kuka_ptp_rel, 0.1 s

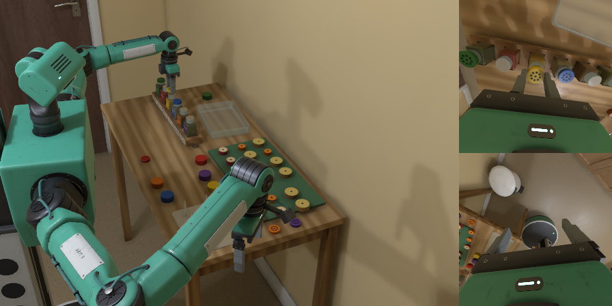R joints 115 69 -95 108 -75 105 -106, 502 -401 285, 0 0 -100, -56 -83 0, 110. L joints 64 89 -61 75 88 -93 -2, 452 761 132, -1 1 -100, 21 -98 -1, 36. Torso joints 566. Base. Camera 263 -1279 1154, 18 81 -55, 98 -21 1

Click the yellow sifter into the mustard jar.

L: PTP_REL {A1 -0.72, A2 0.12, A3 -0.41, A4 0.12, A5 0.34, A6 1.08, A7 0.03}
L: GRIP(23.6)
